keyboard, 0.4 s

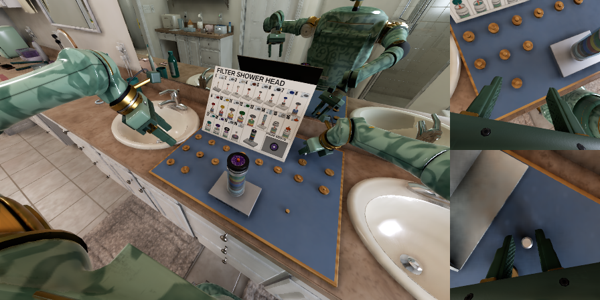R 343 462 453, -12 88 46, 97 0 25, 30. L -167 287 353, 43 88 19, 41 -1 -91, 64. Base. Camera 494, 0 71 70, 100 0 0

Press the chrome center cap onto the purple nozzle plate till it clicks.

R> a1 r2 x30
